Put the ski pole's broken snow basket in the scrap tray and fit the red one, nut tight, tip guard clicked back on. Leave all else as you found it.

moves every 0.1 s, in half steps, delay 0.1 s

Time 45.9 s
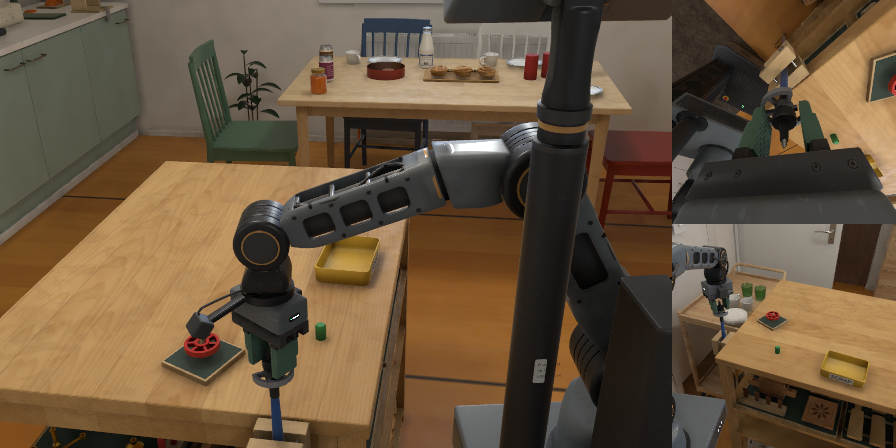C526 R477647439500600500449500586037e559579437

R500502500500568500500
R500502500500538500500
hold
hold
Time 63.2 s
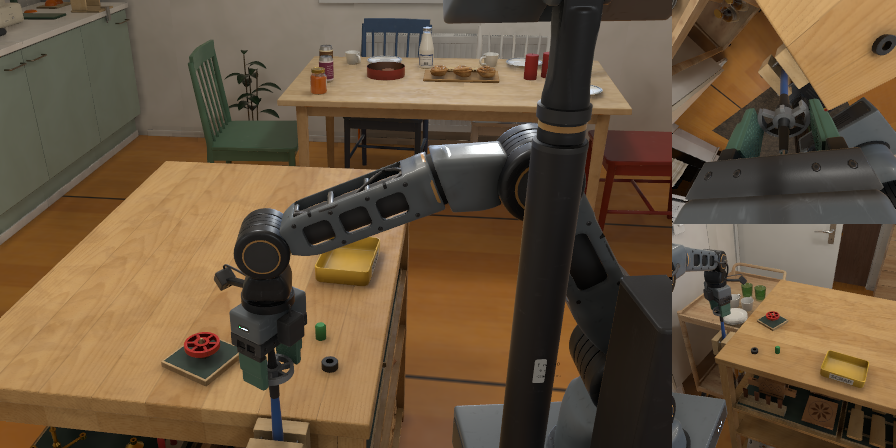C526 R477648439500600500560500580058e559579437

R502442500
R502430500
R502428504500502500500
R505444522500520498500
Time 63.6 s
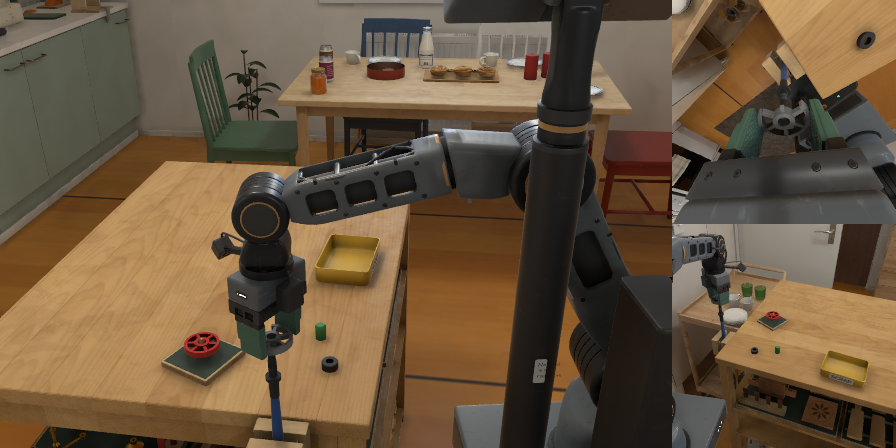C526 R477634440499600500561500580058e562578437

R512464545498540498500
R517484565498560500500
R520496575500570500500
R520504579500574500500
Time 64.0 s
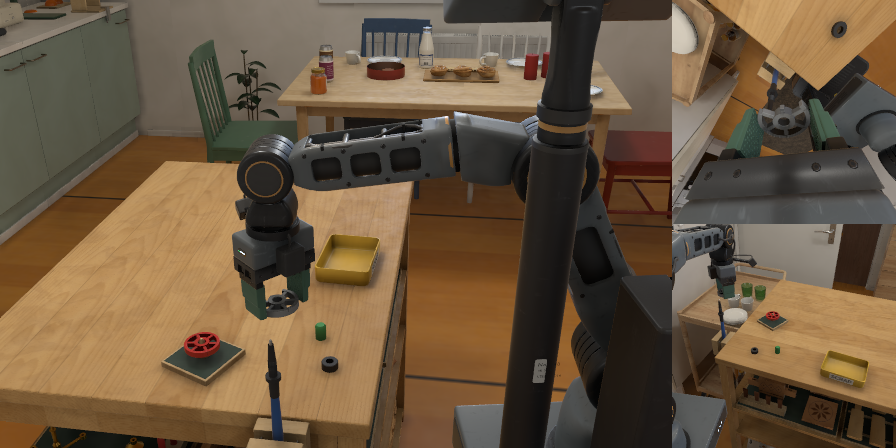C526 R480629452500600500586500551058e564577440

R520508581500574500500
R520510583500572500500
R520514583500568500500
R524522591502558500500
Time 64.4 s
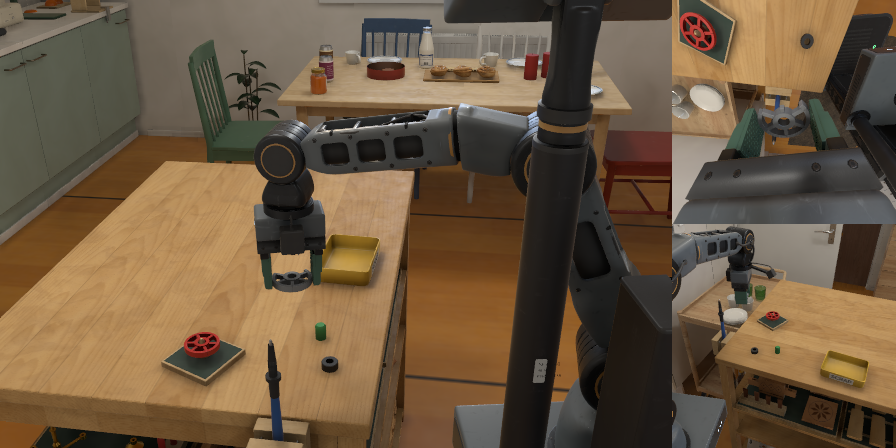C526 R484630469500600499600500501058e565577445

R527528601502546500500
R527534605500540500500
R525540605500540500500
R525540605500538500500
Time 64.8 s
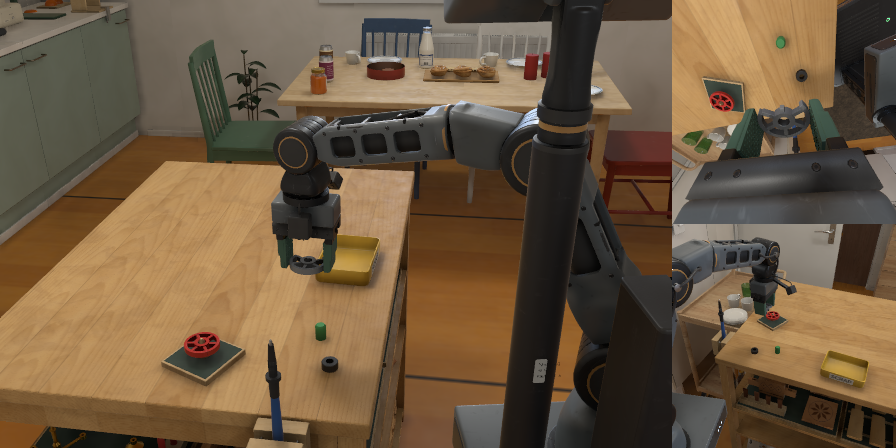C526 R490637490500600499595500469058e565578452

R527540603502538498500
R527540605502538500500
R525540605502538500500
R527540605500540500500
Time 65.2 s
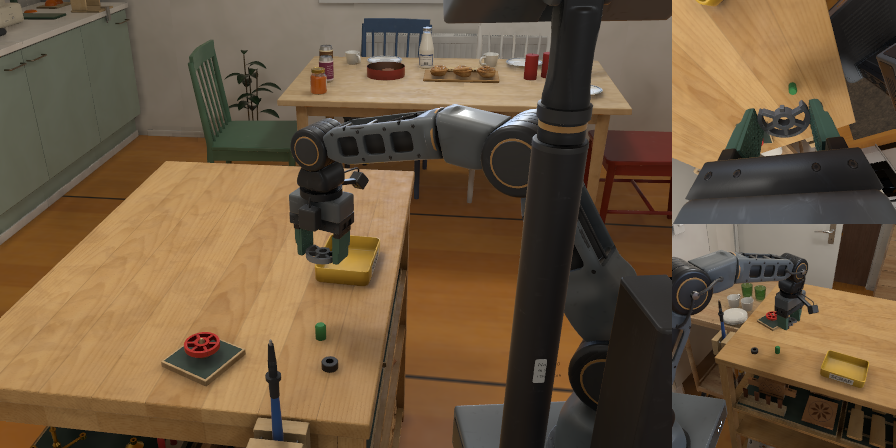C526 R496645515500600500581500441058e562582461

R525540603500540500500
R525542605502540500500
R525540605502538500500
R527540605500538500500
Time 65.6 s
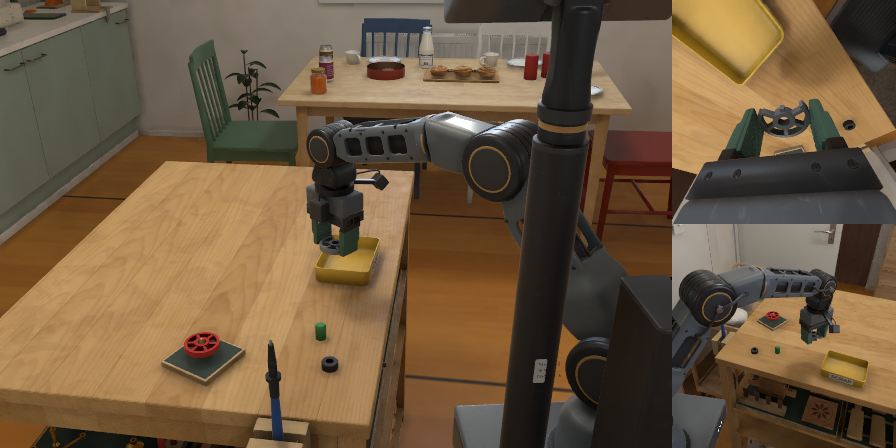C526 R501652534500600500564500423058e558591474

R527540603500538500500
R524538595502536500500
R520534585502532500500
R515526563502524500500
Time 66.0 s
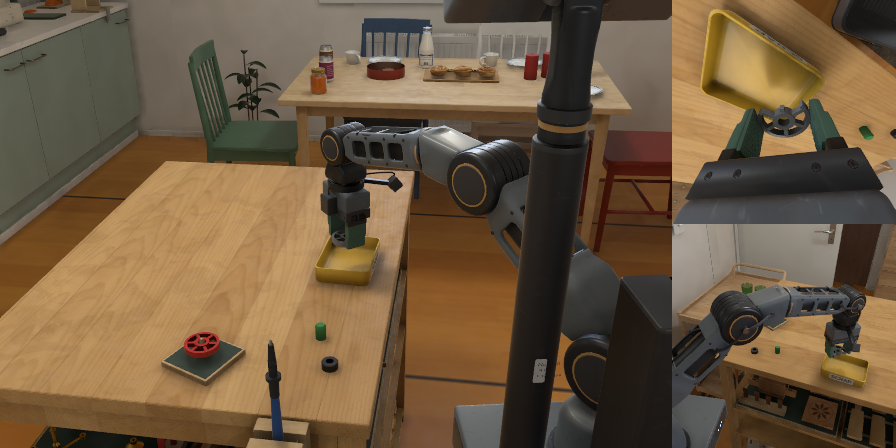C526 R506660554500600499541499409058e556604487

R510518541500516500500
R505508518
hold
R498502498502500500500
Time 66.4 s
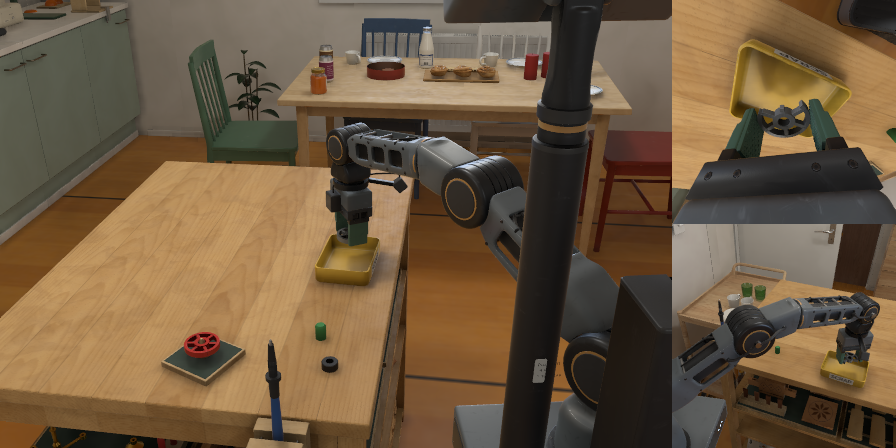C526 R507662560500600499535499406058e556609491

hold
hold
R494514496
R488528491
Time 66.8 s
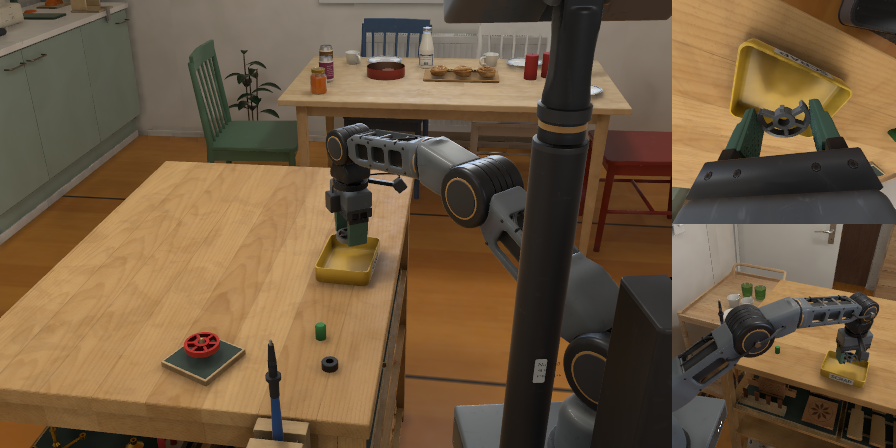C526 R507662560500600500535500406058e556609491

R488542491
R494546496
R498546500
R500542500
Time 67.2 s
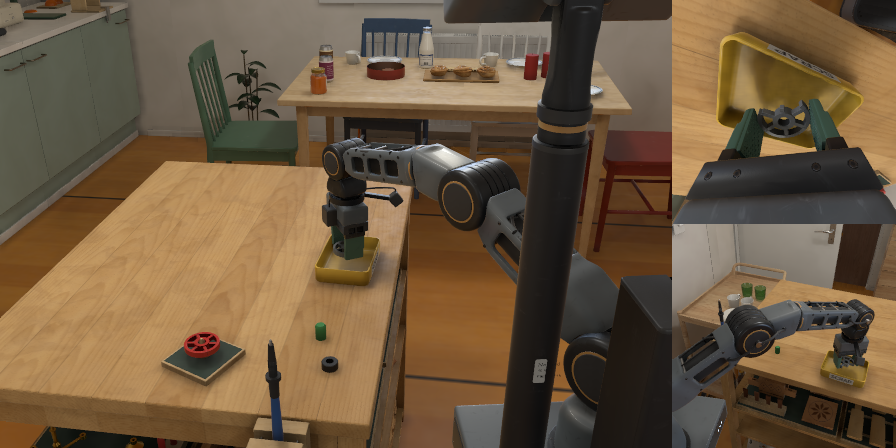C526 R505671559500600500535500406058e555610491

R500530498
R500522498
R500516500
R500514500
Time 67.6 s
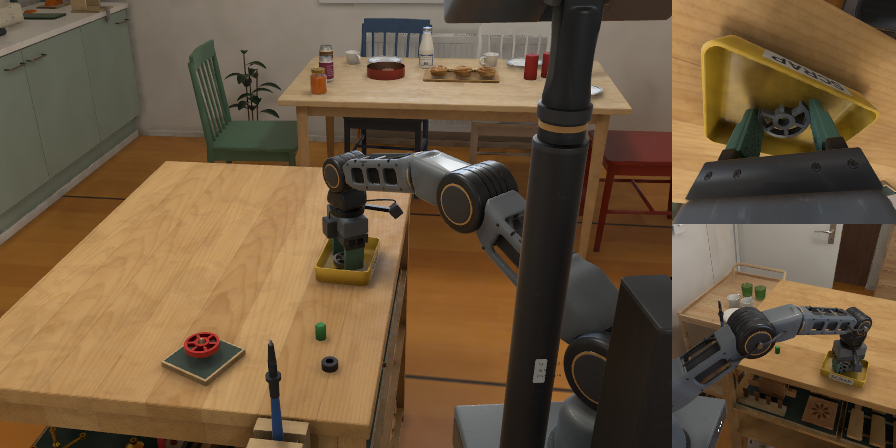C526 R505676559500600500535500406058e554611492

hold
hold
hold
R500502500500500500513
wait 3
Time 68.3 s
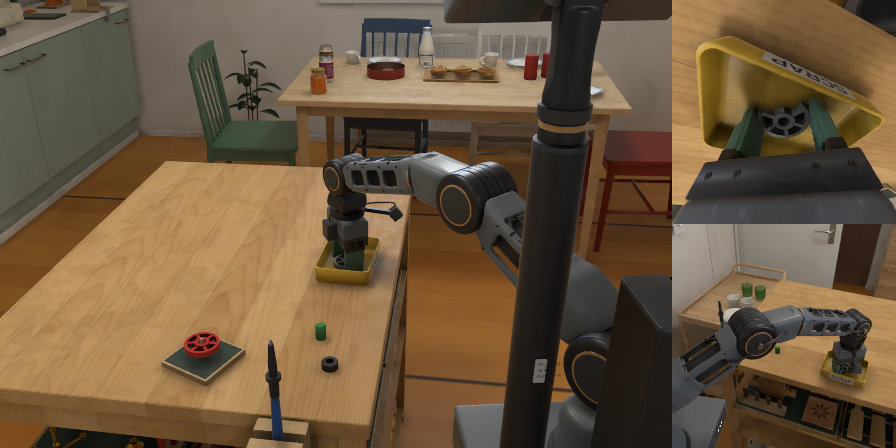C526 R505677559500600500535500406058e554612492

hold
hold
R500492498
R500474498
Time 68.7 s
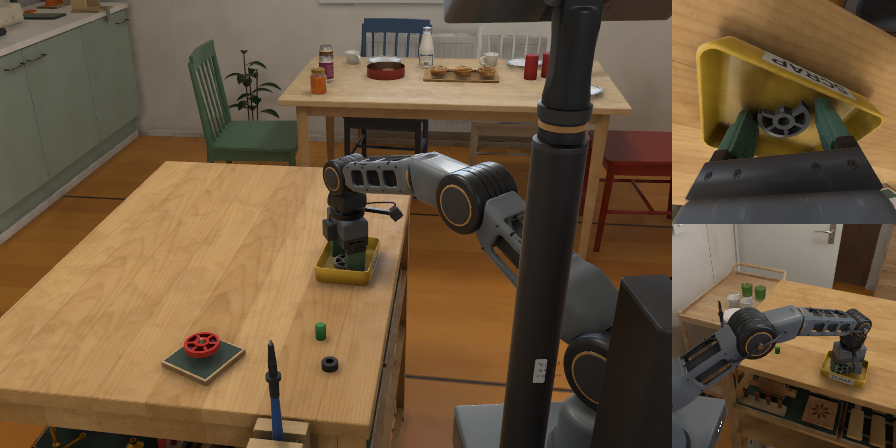C526 R505676559500600500535500406071e554611492

R498446498500496500500
R498420498500486502500
R487418483502472502519
R470442463504454502500
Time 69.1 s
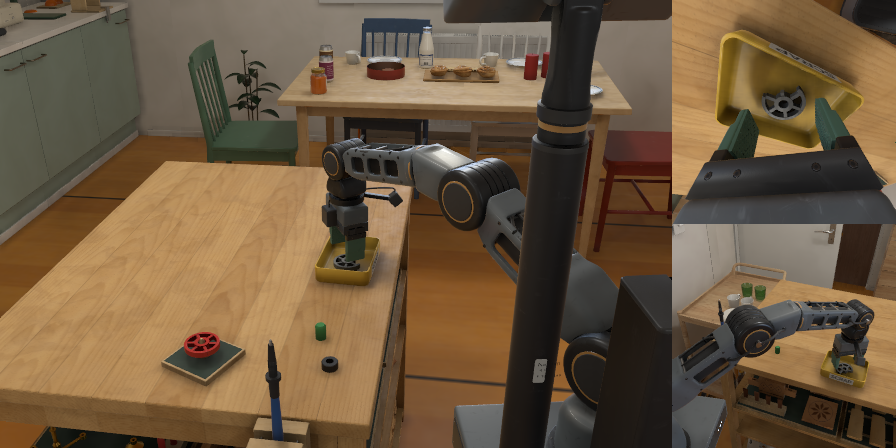C526 R504662558499600501544501410071e555608490

R449474442506438502500
R439494427506430502500
R436502421506428500500
R434504421506428500500
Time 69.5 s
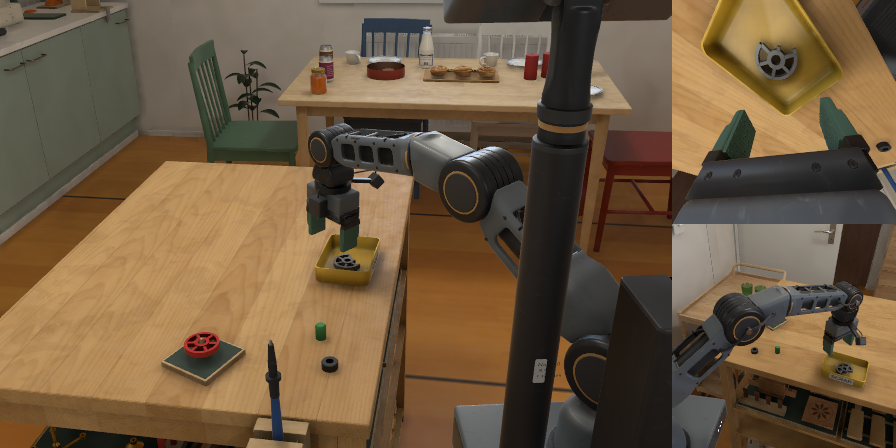C526 R495658546497600503576505435089e552601481

R432504423508428500500
R434502423508428500500
R434502421508428500500
R434504421510428500500
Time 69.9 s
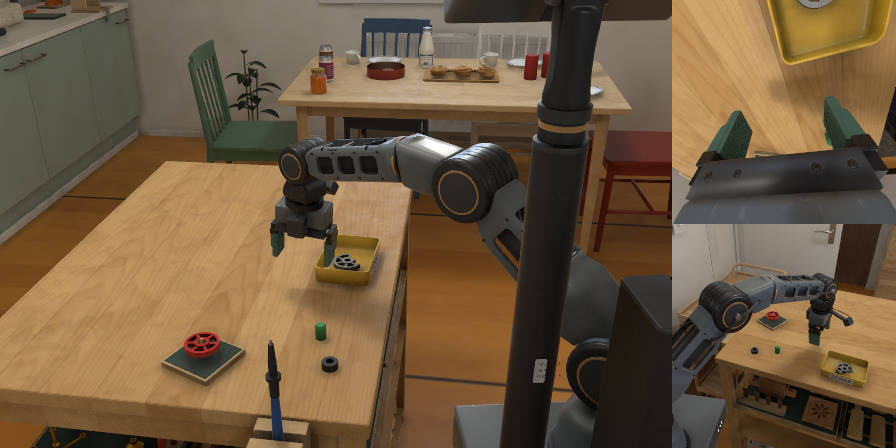C526 R479658528494600507599507489090e548598473

R434504421510428498500
R434504423510428498500
R434504423510428498500
R434502421512428499500
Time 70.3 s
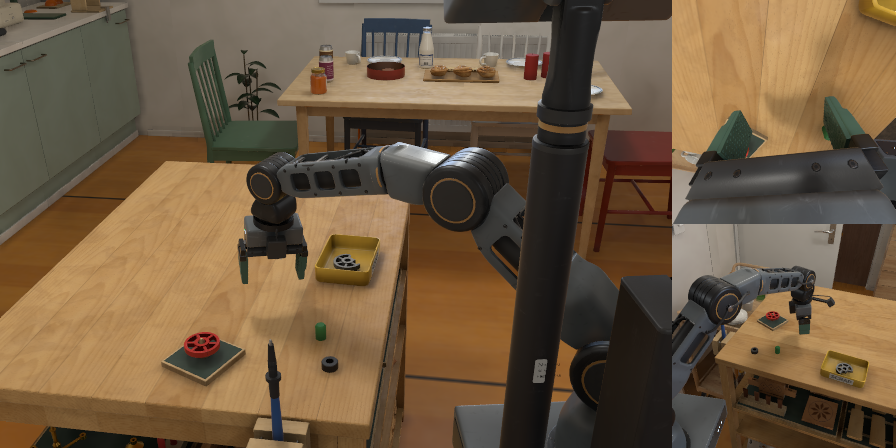C526 R467659514491599509594505535090e543598465

R434502421512438497500
R434504419508454496500
R434504421504472498500
R439504427502488500500
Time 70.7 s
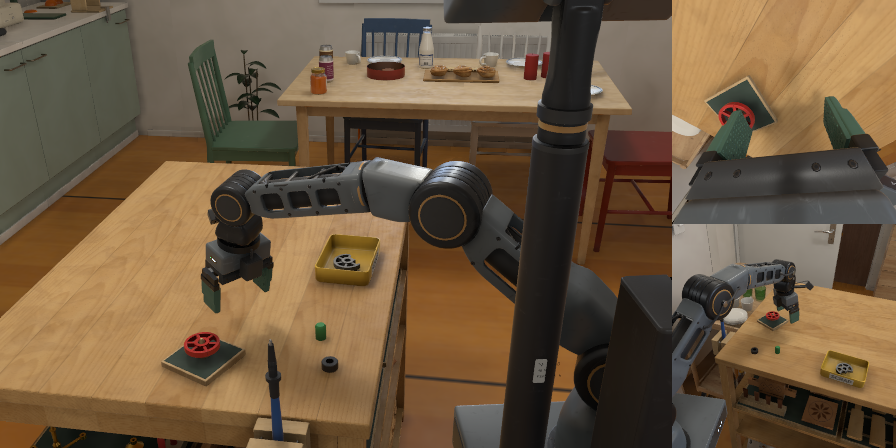C526 R451659495488599512571500570090e536602459

R453504442
R468504458
R481502477
R490502490
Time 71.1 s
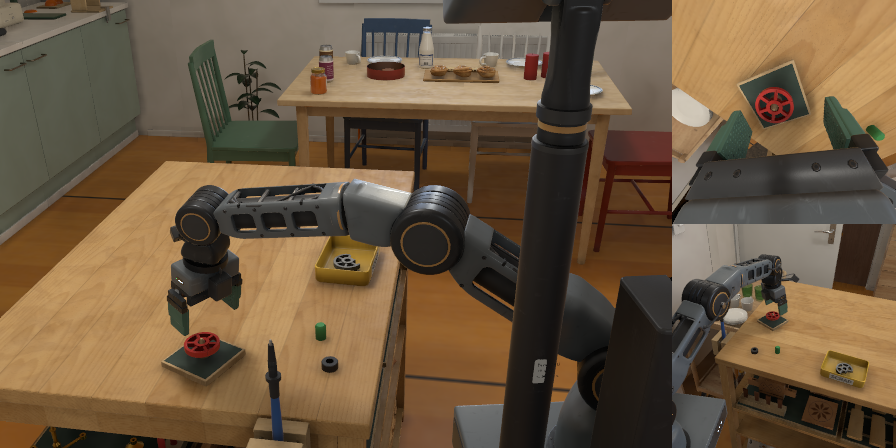C526 R444659486488599513571499571090e531608455

R496502496
R500502498
hold
hold
hold
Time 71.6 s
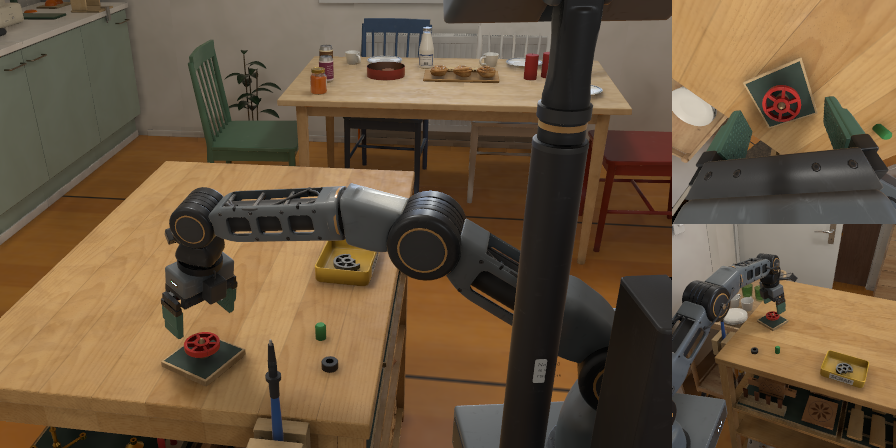C526 R443659485488599512571500571090e530608455

R498518494500500500490
R498536490
R498548490
R500546494
R500542498
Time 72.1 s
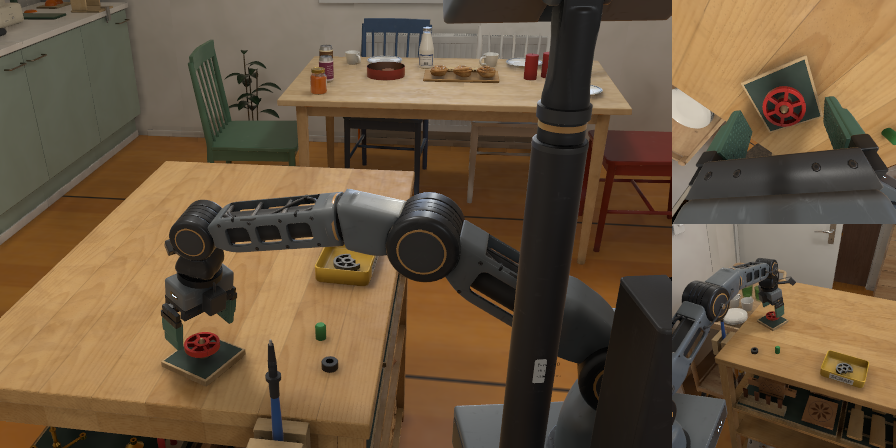C526 R443666484488599512571500571084e530609454

R500536500
R500522500
hold
R500502500500500502500
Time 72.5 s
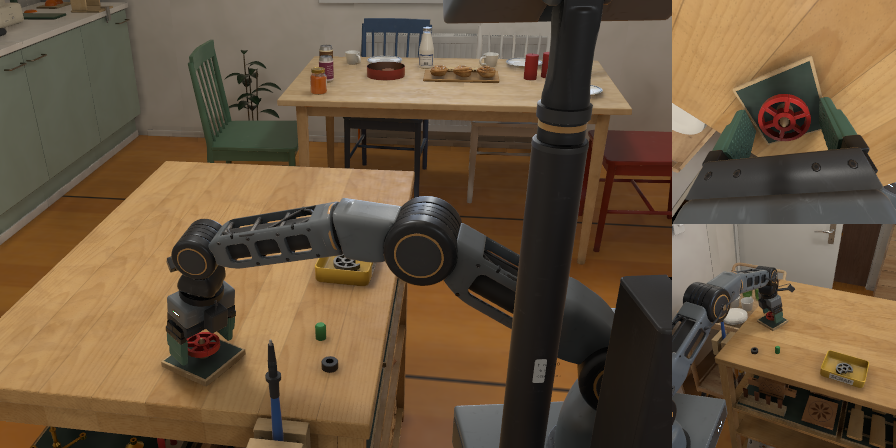C526 R443672483488599512571500571080e529610454

R500502500500500502460
R500502500500500500460
R500502500500500500460
R500502500500500500460
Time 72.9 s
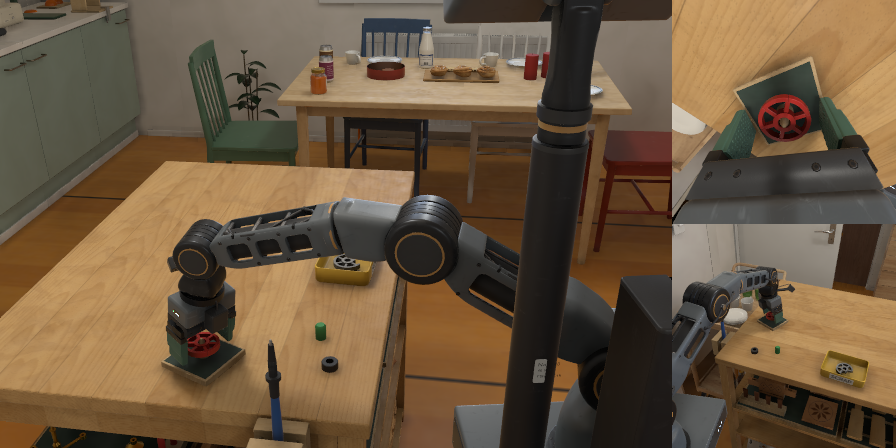C526 R443672483488598512571500571069e529610454

R500502500500500500460
R500502498500500500460
R500502498500500500490
R500502500500500500490
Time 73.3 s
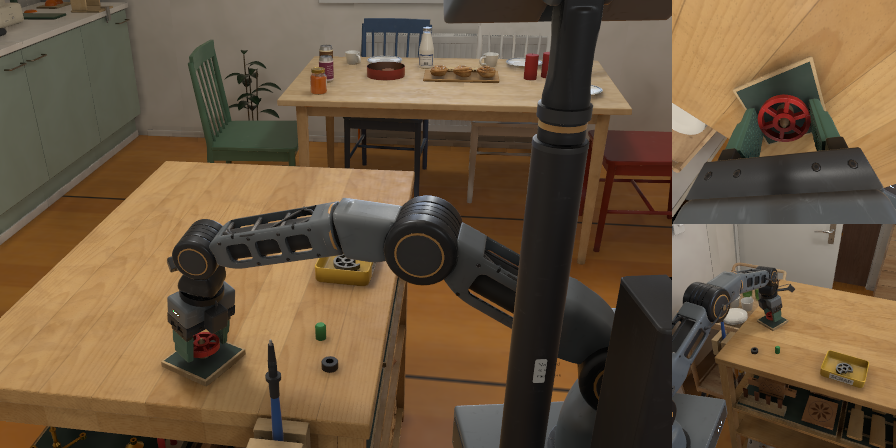C526 R443671483488598512571500571058e529610454

R502502500500500500490
hold
R500502500
hold
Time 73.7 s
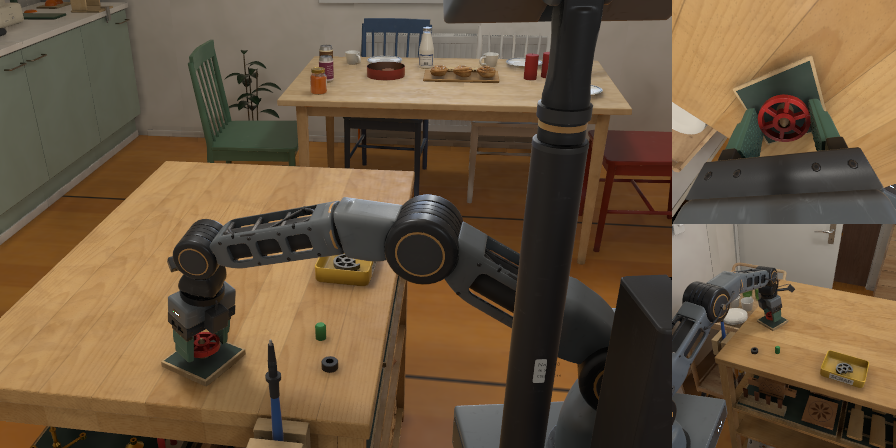C526 R443671483487598512571500571058e529610454

hold
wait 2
R500486500
R502466498
R504440494500498500500
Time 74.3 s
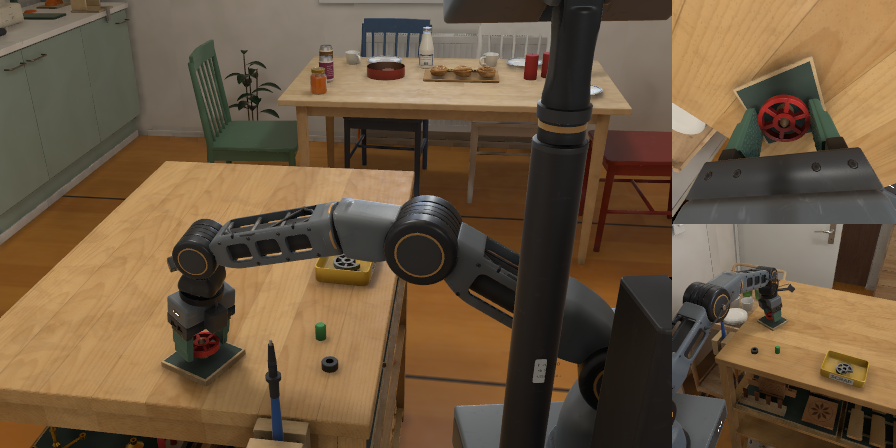C526 R443669483488598512571500571058e530609454

R511426486500496500500
R523414471500494500500
R536414456500490498500
R541412446500488498500
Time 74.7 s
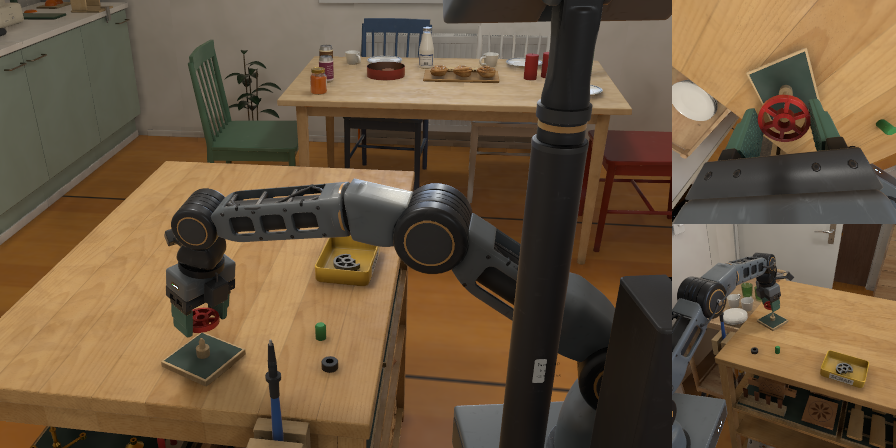C526 R446653480487598512568500573058e536600451

R543416442500486500500
R547422438500486500500
R553430430500486498500
R560448423500490498500
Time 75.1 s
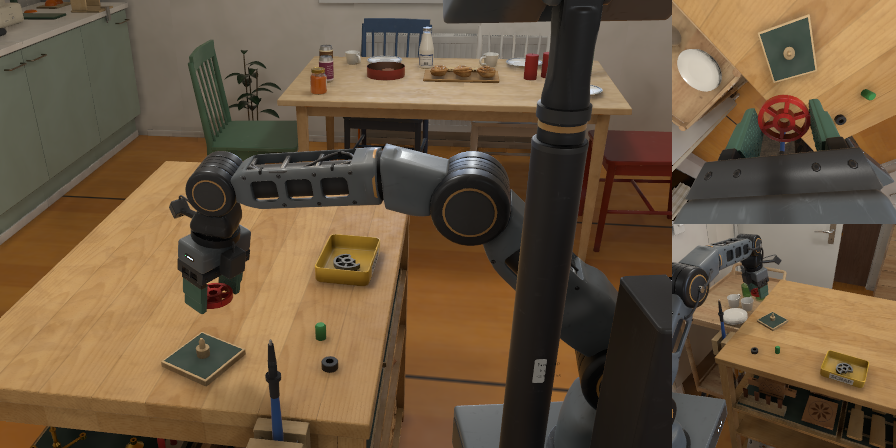C526 R455636467486598511561500580058e547587445

R564466417498494500500
R568482413498496500500
R564494413498496498500
R556510425500496498500
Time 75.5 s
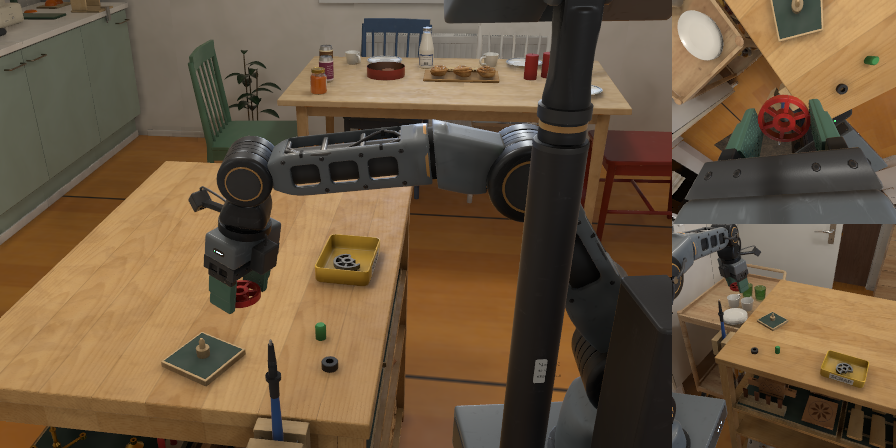C526 R469629450485598510557500582058e562577438

R545520440
R526528465
R511530484
R502522498
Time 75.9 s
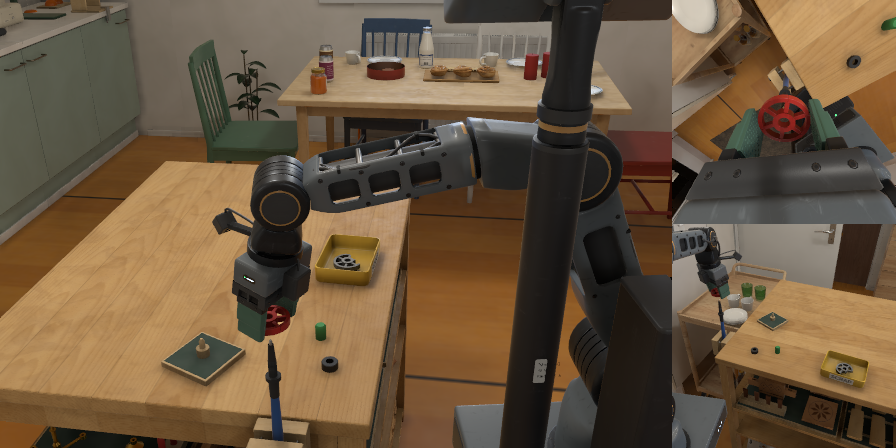C526 R477633440486598510556500583058e568575436

R500510500
hold
hold
R498514500
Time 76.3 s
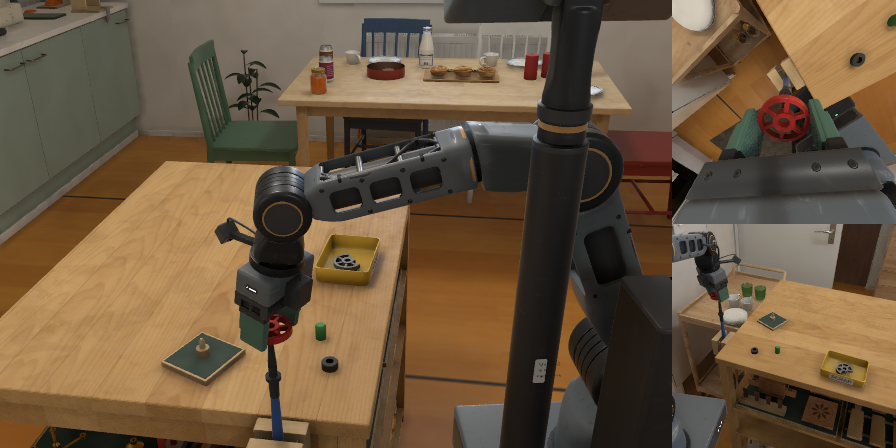C526 R477634440486598510556500583058e568575436

R500526500
R500536500
R500536500
R500538500
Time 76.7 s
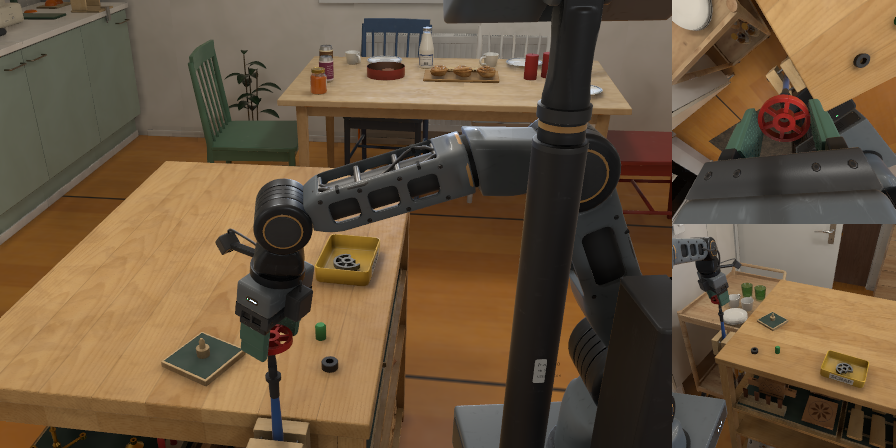C526 R477641440486599510556500583058e567575436

R498538500
R500540500
R500538500
R500534498
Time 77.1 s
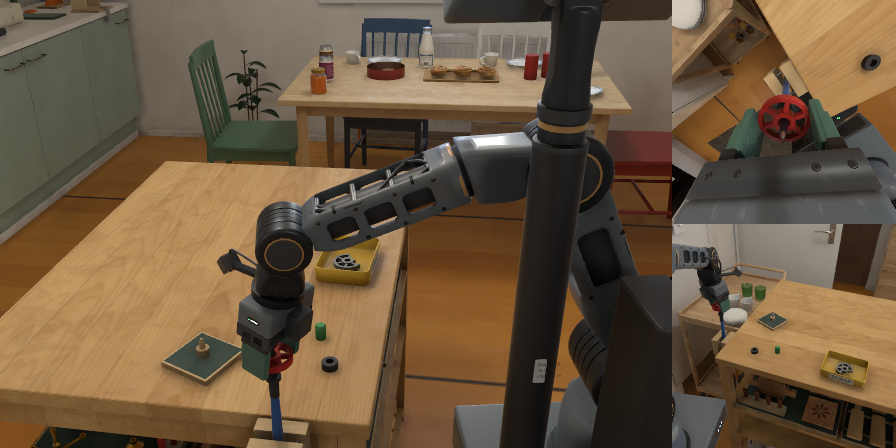C526 R477648440486598510556500583058e565576436

R500528500
R500522500
R500516500
hold
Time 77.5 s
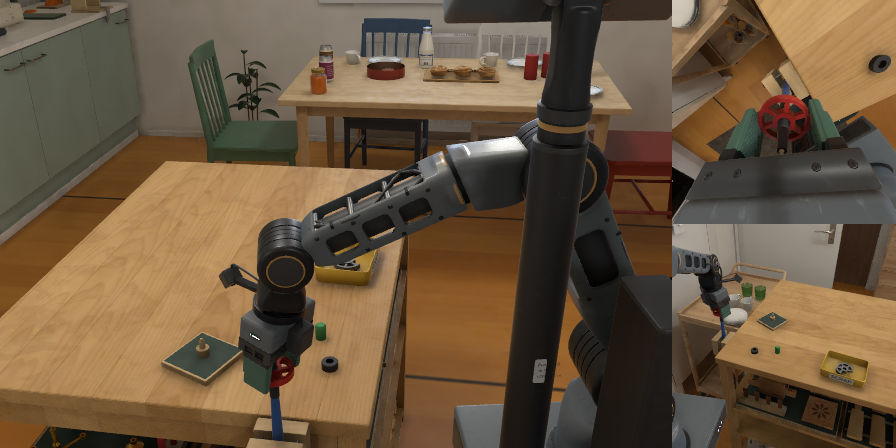C526 R477652440485598510556500583058e564577435

hold
R500502500
hold
hold
hold
R500502500500500500520
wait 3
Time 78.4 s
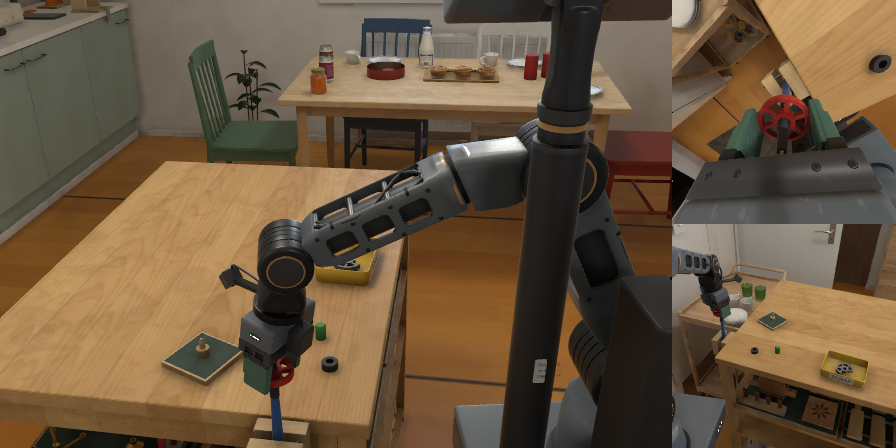C526 R477652440486598510556500583059e564577435

hold
hold
hold
R500490500
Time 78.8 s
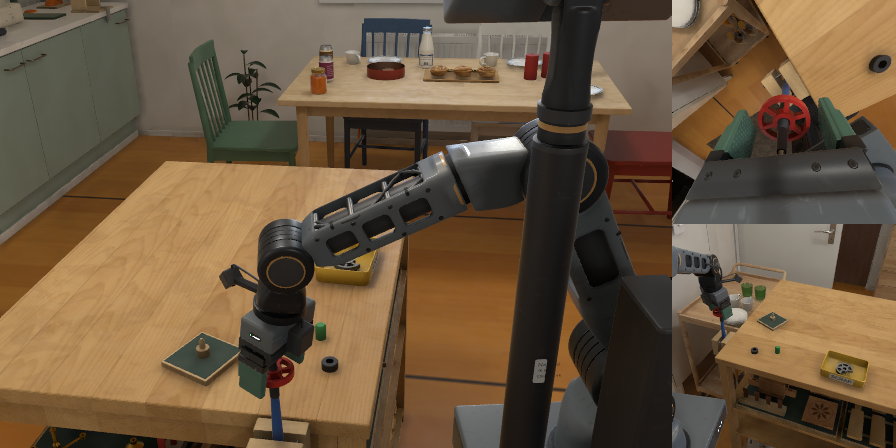C526 R477651440486598510556500583078e564577436

R500470500
R500438498
R502414500500500500482
R509412514496508498500
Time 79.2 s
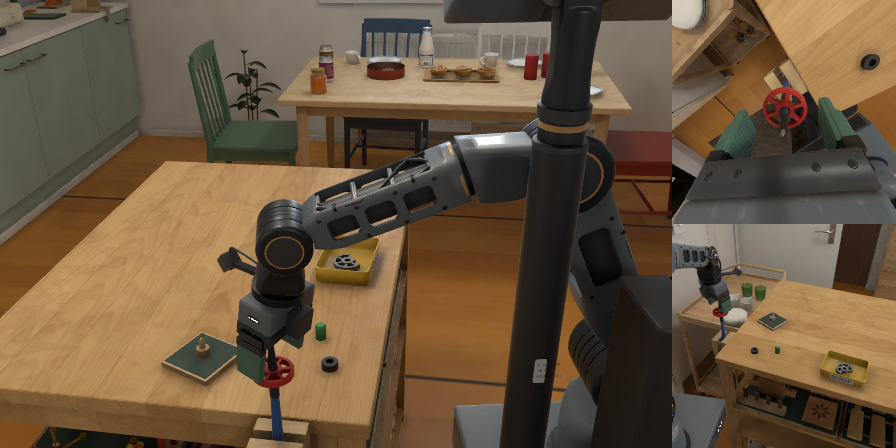C526 R477640440485598510556500583078e567575436

R518426533494516496500
R531458562492522494500
R544486584492522494500
R551514597492524494500
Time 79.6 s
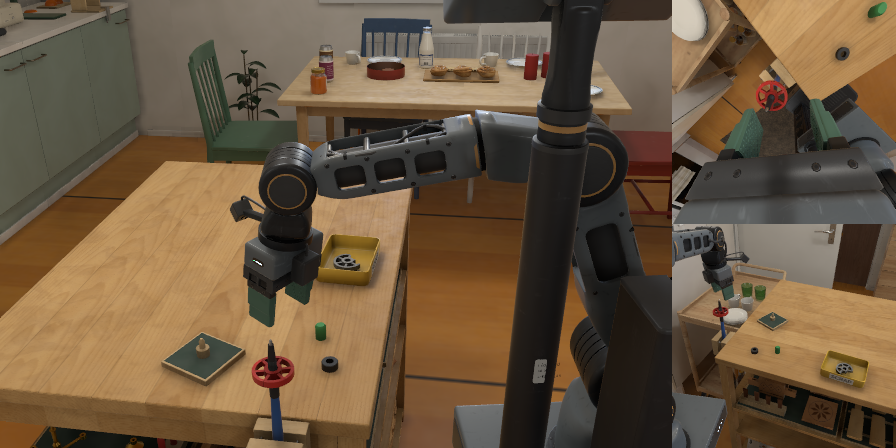C526 R484629454491599506568502573060e572574438

R550530592492526494500
R542554580494526494500
R535576568496522494500
R526596551496518494500
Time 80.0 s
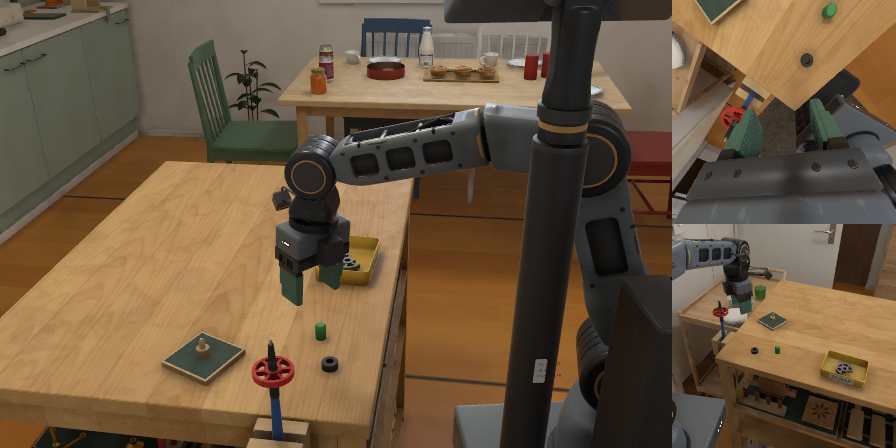C526 R492639468495600503579502562060e574573442

R518606537496516494500
R515602527498514494500
R513592521498514496500
R509570514498510498500
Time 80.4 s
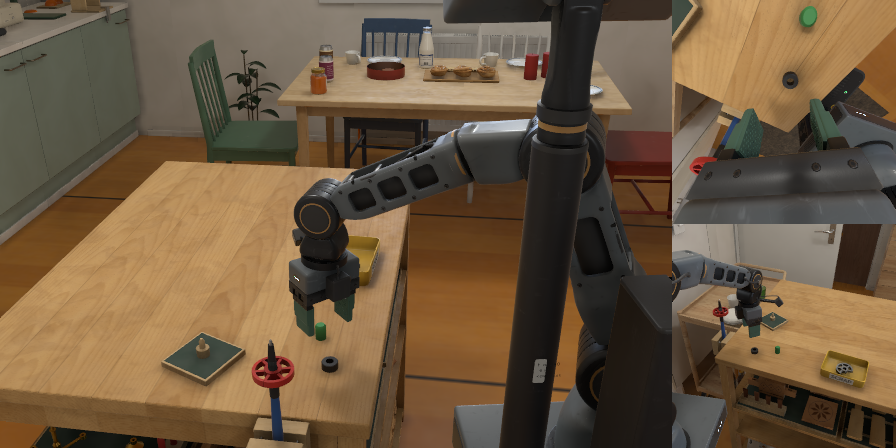C526 R496661475499600500585500552060e568576446

R506546510498506498500
R502524506
R502514502500502500500
hold
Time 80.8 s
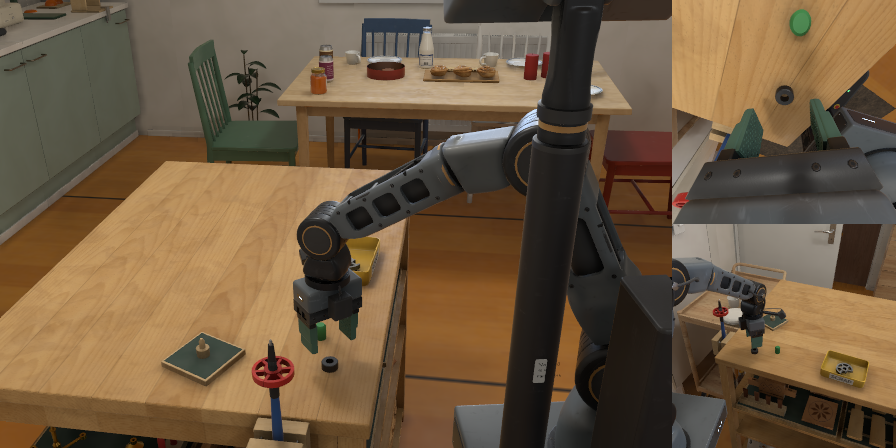C526 R496666476500600500587500550060e565577448

hold
hold
R500518500500500500486
R500536498
R500548498
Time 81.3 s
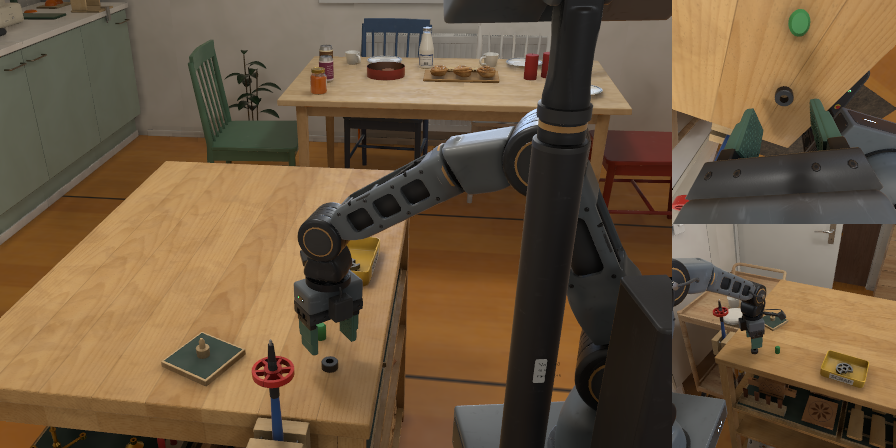C526 R496669476500600500587500550060e564578448

R500546498
R500544500
R500536500
R500522500
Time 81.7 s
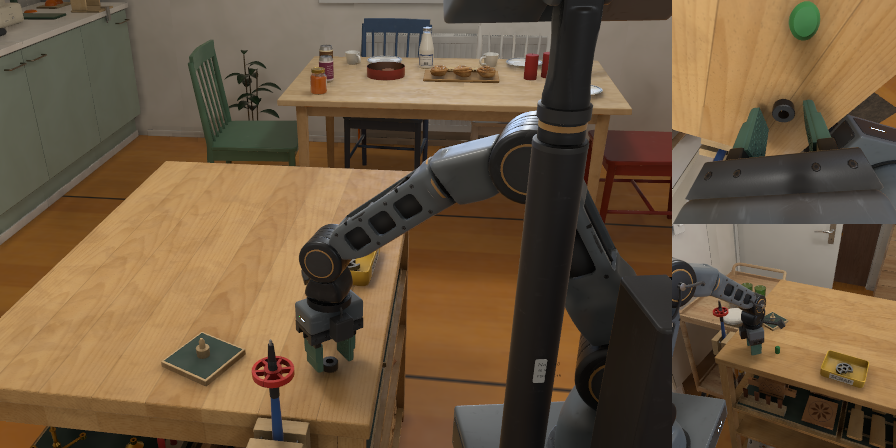C526 R496677476500600500587500550046e560580450

hold
hold
R500502500500500500460
R500502500500500500460
R500502500500500500460
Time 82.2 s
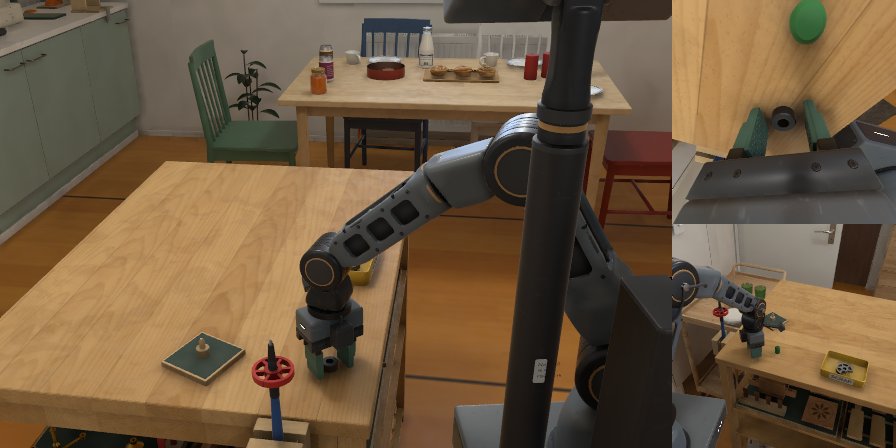C526 R497678476500600500587500550044e560580450

R498502500500500500460
R498502500500500500465
hold
hold
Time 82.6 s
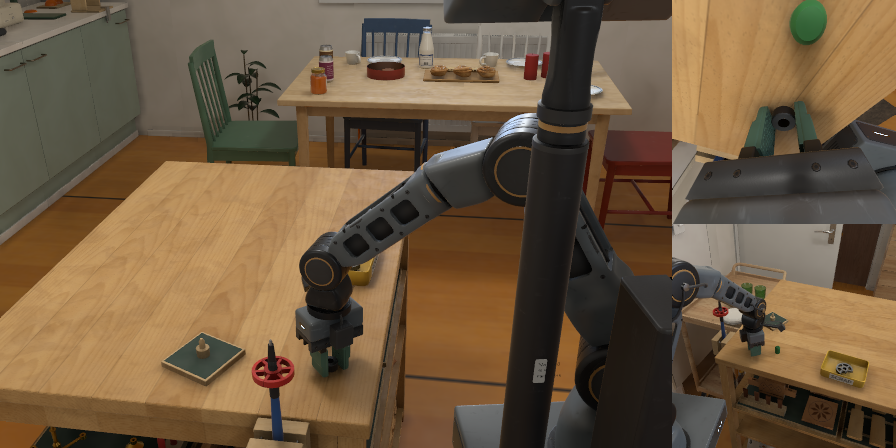C526 R496678476500600500587500550026e560580450

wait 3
R500484500
R500464498
R498434496500496500500
R496414492500488500500
